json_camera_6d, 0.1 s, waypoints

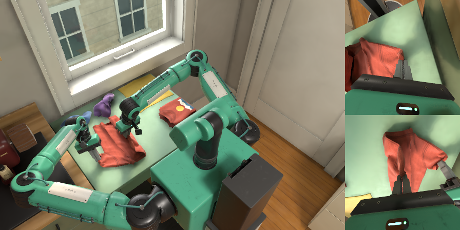R -225 95 1335, -20 60 77, -70 46 -54, 4. L -363 213 1323, 36 81 46, -93 38 5, 3. Base. Camera 1912, 1 -67 -74
{"right": {"position": [-0.225, 0.095, 1.335], "rotation": [0.681, 0.653, -0.330, -0.704, 0.462, -0.540], "gripper": 0.004}, "left": {"position": [-0.363, 0.213, 1.323], "rotation": [0.135, 0.445, -0.885, -0.925, 0.377, 0.048], "gripper": 0.003}, "base": [0.000, 0.000, 0.000]}

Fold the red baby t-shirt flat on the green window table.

{"right": {"position": [-0.218, 0.090, 1.338], "rotation": [0.674, 0.660, -0.331, -0.712, 0.461, -0.530], "gripper": 0.004}, "left": {"position": [-0.362, 0.212, 1.322], "rotation": [0.138, 0.459, -0.878, -0.929, 0.368, 0.046], "gripper": 0.000}, "base": [0.000, 0.000, -0.001]}
